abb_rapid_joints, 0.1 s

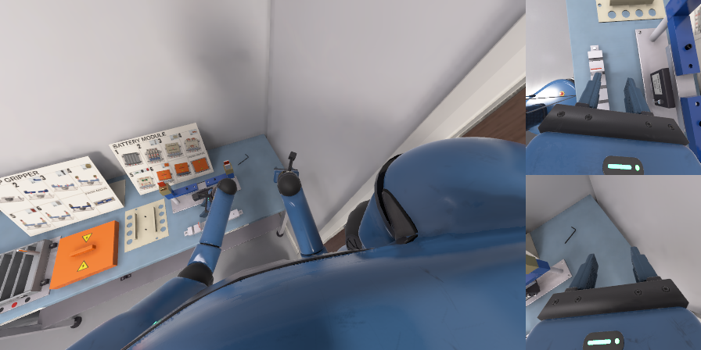R joints 2 -15 132 -19 -73 -157, 471 -299 241, 66 -33 -67, -45 -89 0, 60. L joints -34 16 79 -37 -105 -81, 496 95 115, 16 59 -79, 95 -30 -3, 43. Torso joints 824. Base. Camera 95 -28 887, 51 -22 -83, -41 -91 0
T_ROB_R: MoveAbsJ [2.2,-14.6,132.0,-18.7,-73.1,-157.4], vmax, fine, tool0;
T_ROB_R: g_MoveTo 59.9;
T_ROB_L: MoveAbsJ [-33.7,16.4,78.6,-37.2,-105.5,-81.0], vmax, fine, tool0;
T_ROB_L: g_MoveTo 42.9;
Set_torso [824.0];
Set_base [0.0,0.0,0.0];

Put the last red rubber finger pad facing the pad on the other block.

T_ROB_L: MoveAbsJ [-33.1,16.7,71.8,-39.0,-107.0,-69.7], vmax, fine, tool0;
Set_base [0.0,-0.1,0.0];
